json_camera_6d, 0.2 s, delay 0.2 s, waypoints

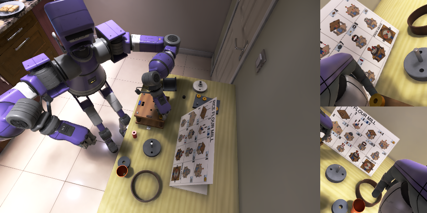R -284 132 656, -2 55 83, 98 16 -8, 28, tips 15 17 124, 15 76 125, 6 44 74, -10 40 66. L 8 52 932, 1 54 84, -59 -68 45, 10, tips 15 -29 124, 15 -62 125, 6 -45 63, -11 -43 55. Base. Camera 1786, 1 -55 -83
{"right": {"position": [-0.284, 0.132, 0.656], "rotation": [0.178, -0.820, 0.545, 0.984, 0.157, -0.085], "gripper": 0.028, "thumb": [0.015, 0.017, 0.124], "index": [0.015, 0.076, 0.125], "middle": [0.006, 0.044, 0.074], "ring": [-0.010, 0.040, 0.066]}, "left": {"position": [0.008, 0.052, 0.932], "rotation": [-0.810, 0.497, -0.312, -0.587, -0.676, 0.446], "gripper": 0.010, "thumb": [0.015, -0.029, 0.124], "index": [0.015, -0.062, 0.125], "middle": [0.006, -0.045, 0.063], "ring": [-0.011, -0.043, 0.055]}, "base": [0.000, 0.000, 0.000]}

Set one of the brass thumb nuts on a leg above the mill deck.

{"right": {"position": [-0.284, 0.132, 0.655], "rotation": [0.178, -0.820, 0.545, 0.984, 0.157, -0.085], "gripper": 0.028, "thumb": [0.015, 0.017, 0.124], "index": [0.015, 0.076, 0.125], "middle": [0.006, 0.044, 0.074], "ring": [-0.010, 0.040, 0.066]}, "left": {"position": [0.008, 0.055, 0.937], "rotation": [-0.809, 0.497, -0.313, -0.587, -0.676, 0.446], "gripper": 0.000, "thumb": [0.016, -0.041, 0.120], "index": [0.017, -0.051, 0.122], "middle": [0.006, -0.044, 0.064], "ring": [-0.010, -0.042, 0.056]}, "base": [0.000, 0.000, -0.001]}
